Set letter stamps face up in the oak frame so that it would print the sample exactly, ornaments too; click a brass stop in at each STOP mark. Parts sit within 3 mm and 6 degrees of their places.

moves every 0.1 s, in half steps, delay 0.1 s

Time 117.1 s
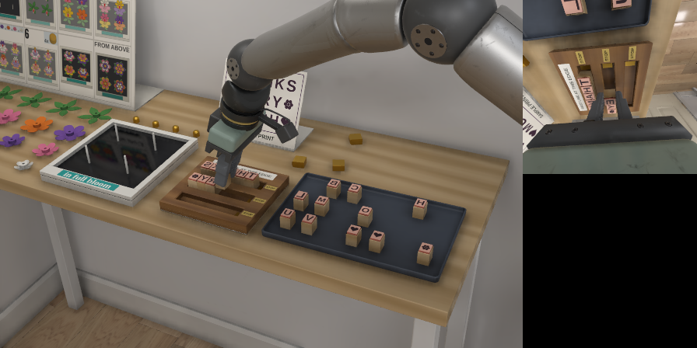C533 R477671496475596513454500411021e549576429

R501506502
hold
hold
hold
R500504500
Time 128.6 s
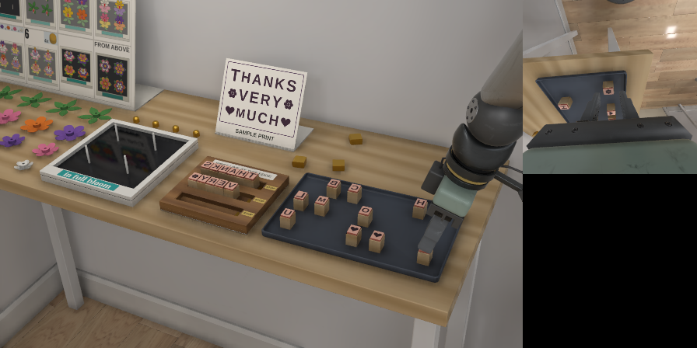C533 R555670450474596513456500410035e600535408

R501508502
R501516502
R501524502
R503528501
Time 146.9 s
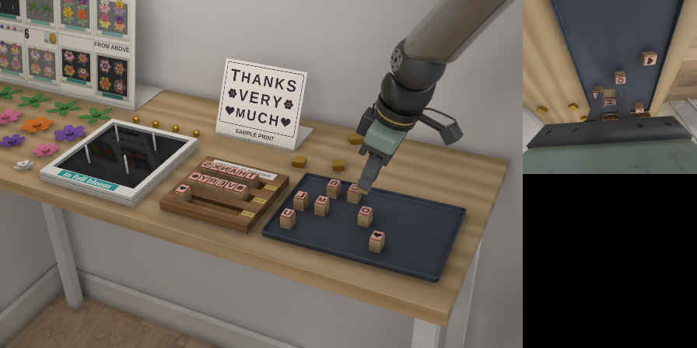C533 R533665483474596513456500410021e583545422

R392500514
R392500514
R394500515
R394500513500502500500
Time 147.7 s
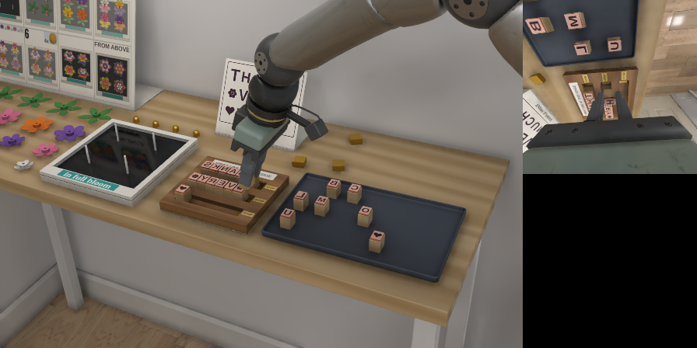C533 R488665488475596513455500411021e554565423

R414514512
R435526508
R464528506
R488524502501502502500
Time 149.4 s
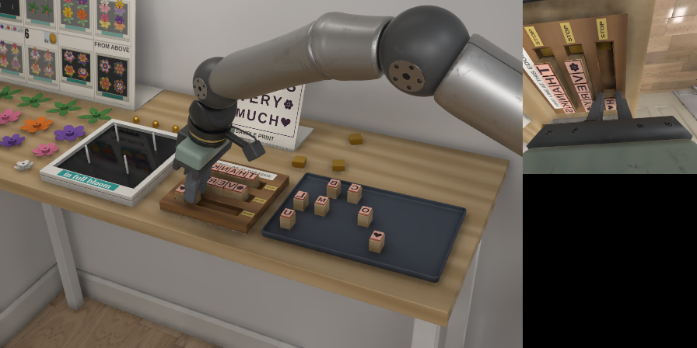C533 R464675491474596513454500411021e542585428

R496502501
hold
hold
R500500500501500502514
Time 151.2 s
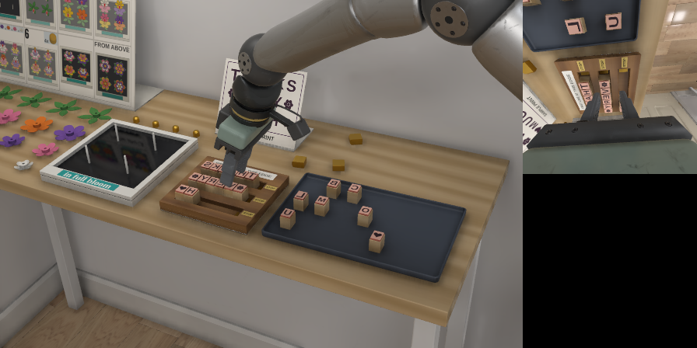C533 R484666492473595514455500411035e554567425

R601500500
R601500500
R599500500
R601500500
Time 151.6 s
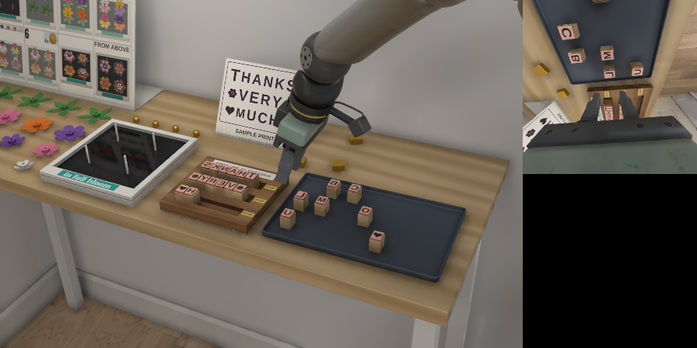C533 R507666492474595513456500410035e567556426

R598502498500498500500
R584508500
R565514501
R539516500
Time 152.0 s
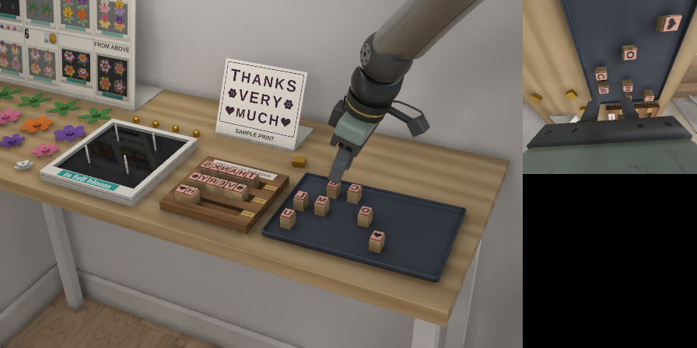C533 R528667492473595513456500410035e579549428

R517516500
R504512500
R503506501
hold
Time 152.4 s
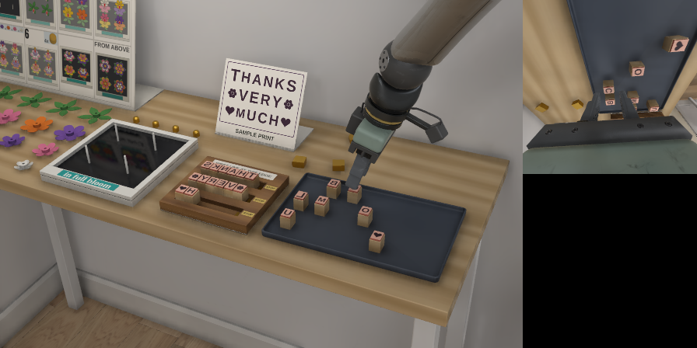C533 R533670492473595513456500410035e581549429

hold
hold
R500508500
R500516500
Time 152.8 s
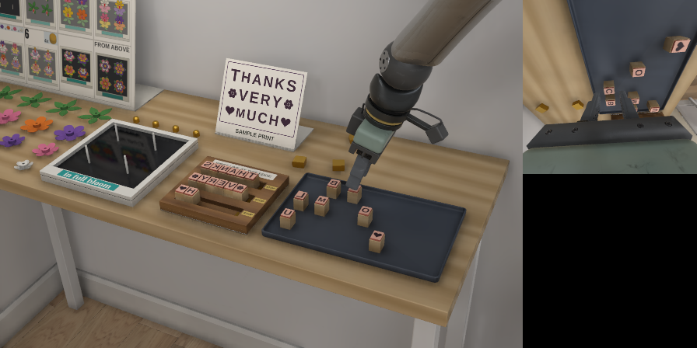C533 R533670492473595513456500410035e581549430

R501524502
R503528501
R502524499
R500514500
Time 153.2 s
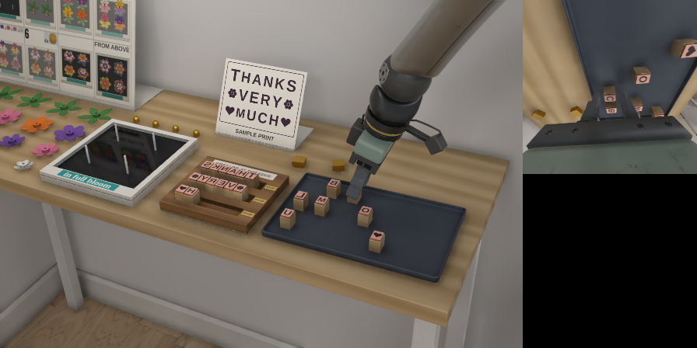C533 R534676492474596513456500410035e580551433

R500506500
hold
hold
R500500500499500498465
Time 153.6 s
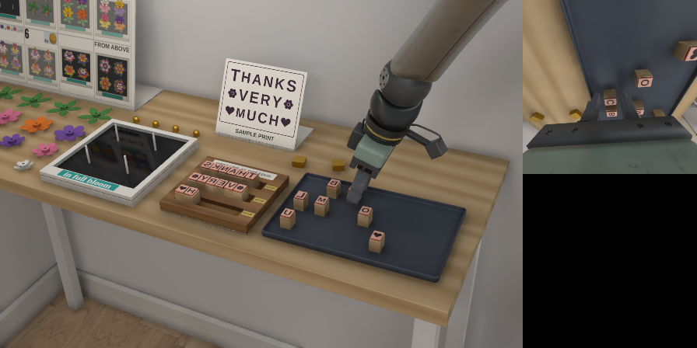C533 R534677492473596513456500410035e580552434

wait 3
R500500500
hold
hold
R500488500
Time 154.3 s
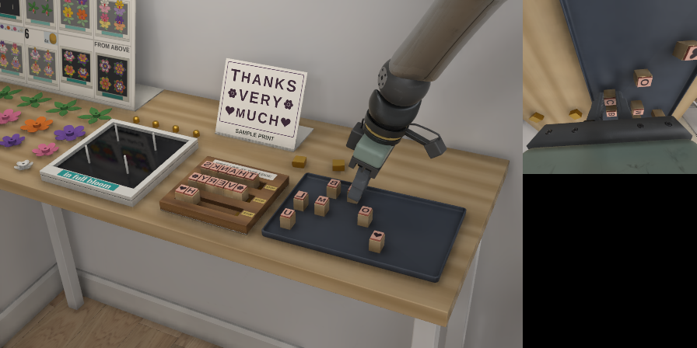C533 R534677492474596513456500410021e580552434

R498474501
R489452500e499482470
R474440499e494482464
R443458496e477498473
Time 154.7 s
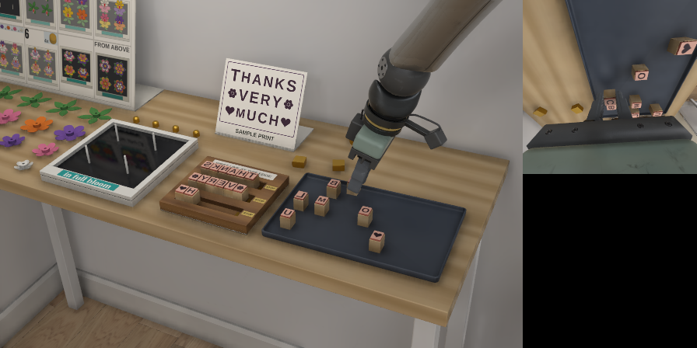C533 R533671492474596513456500410021e580550430

R413482497500502500500e454518486
R398496497e443528492
R398500497e442534495
R398502497e442538495
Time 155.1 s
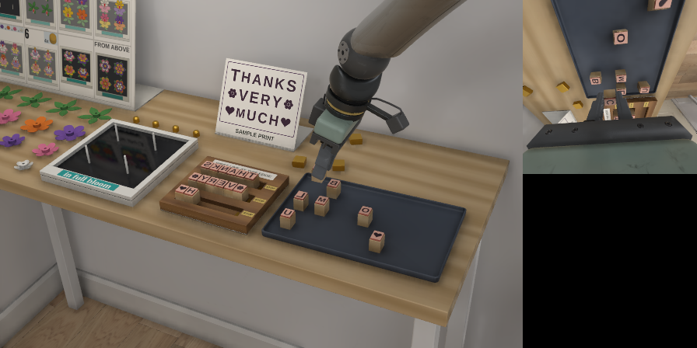C533 R516665491475596513456500410021e571552426

R398500497e444540494
R398500497501502502500
R398500497
R397500495
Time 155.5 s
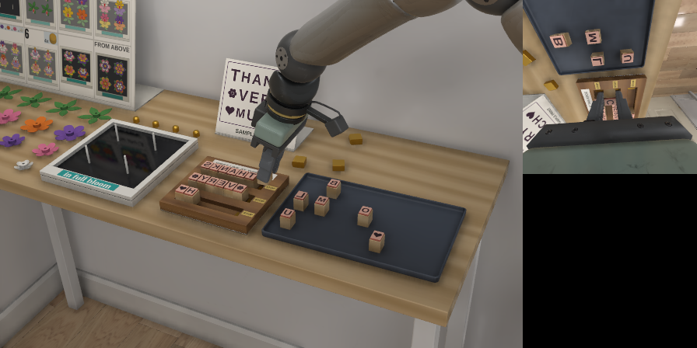C533 R493665490474596513455500411021e558562424

R403502495
R422518498
R446530499
R471528498
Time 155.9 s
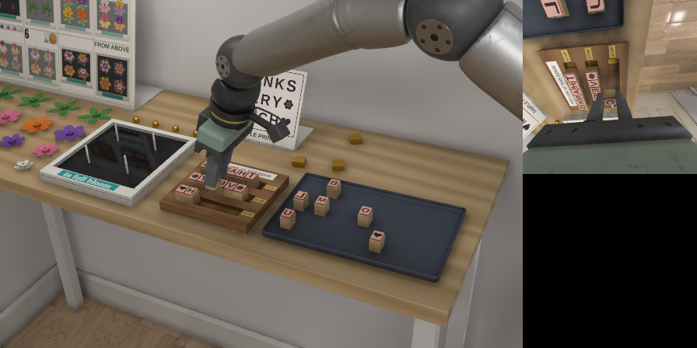C533 R472667489475596513455500411021e547574425

R491520499
R498512501
hold
hold
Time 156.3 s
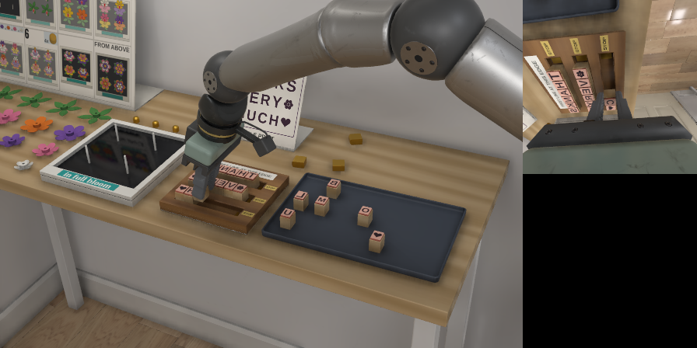C533 R468672489474596513455500411021e545579426

hold
R501506502500502500500
R501510502
R500514500
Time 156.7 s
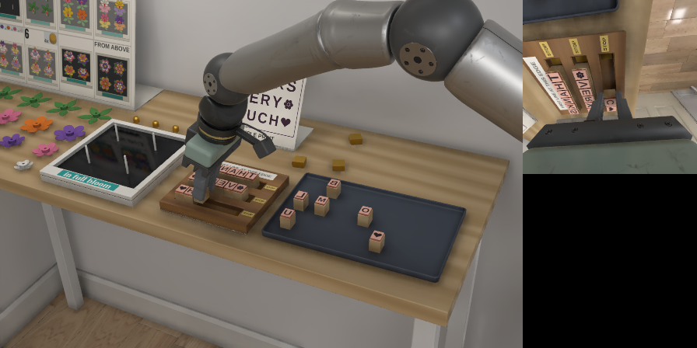C533 R468673489474596513454500411021e545579426

R500514500
R500510500
R498508501
R498504501
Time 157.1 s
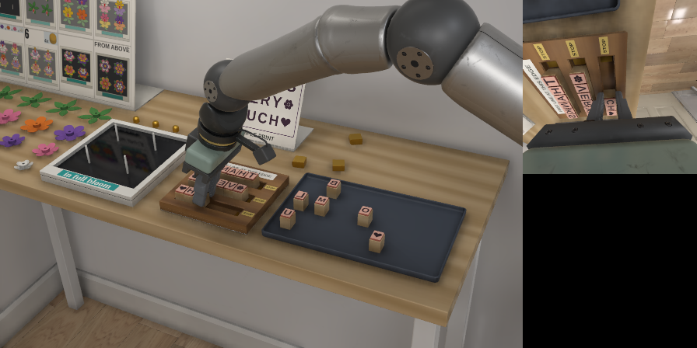C533 R468675489474596513454500411021e544580426

R498502501
hold
hold
R498502501500500500514
hold
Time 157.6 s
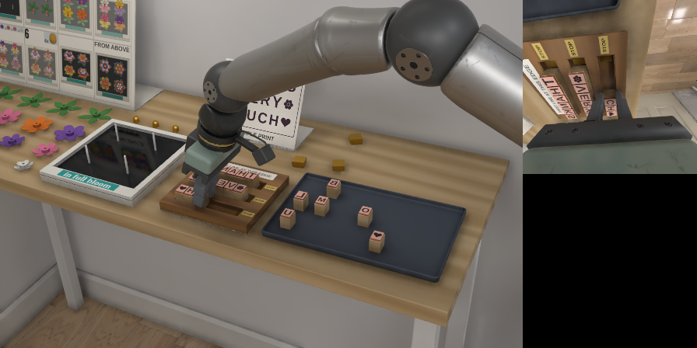C533 R468675489474596513454500411021e544581426

hold
hold
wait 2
R502486499
R504472499
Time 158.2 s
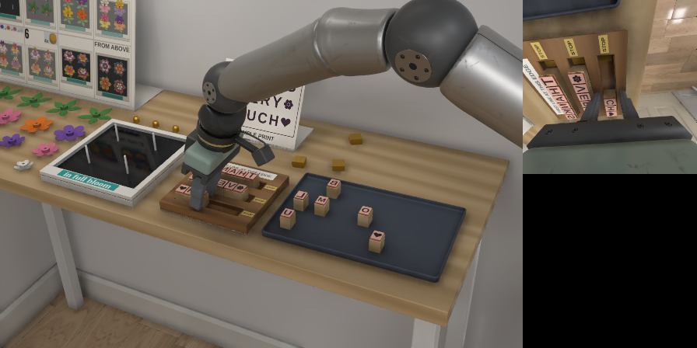C533 R468676489474596513454500411035e544581426

R522456491
R545452483
R571466473500498500500
R590490465
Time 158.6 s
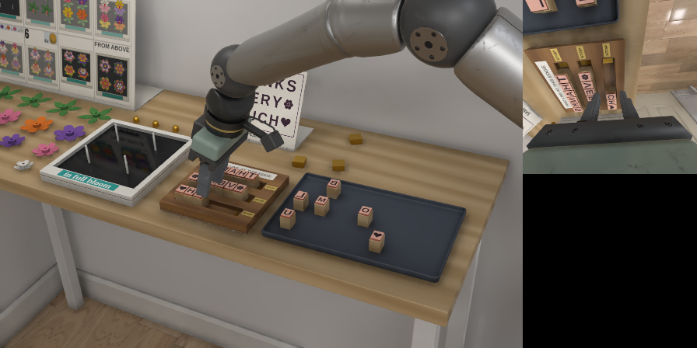C533 R473667487474596514454500411035e548572424

R599498462e552432473
R596500461499498498500
R585508465
R569514473
